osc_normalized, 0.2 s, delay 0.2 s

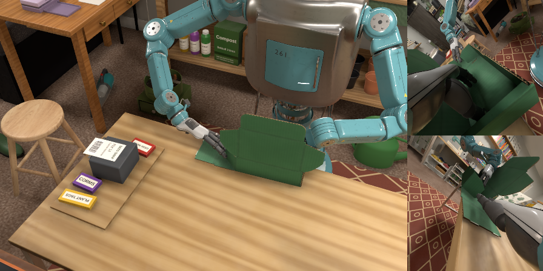R 474 -195 691, 9 30 -95, 26 91 32, 29, tips 56 104 74, 27 143 97, 3 153 102. L 472 75 733, 2 -1 -100, -3 100 -1, 77, tips 15 0 124, 21 -92 125, 1 -92 125. Base. Camera 1398 247 1728, -66 -32 -68, -42 91 -2

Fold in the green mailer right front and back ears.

[0.085, 0.204, -0.024, 0.054, -0.005, 0.089, 0.39, 0.000, 0.000, 0.000, 0.000, 0.000, 0.000, 0.004, -0.003, 0.007, 0.000, 0.000, 0.000, 0.000, 0.000, 0.000, -0.28, 0.002, -0.007, 0.000, 0.000, 0.000, 0.000, 0.006, -0.005, -0.002, 0.000, 0.000, 0.000]
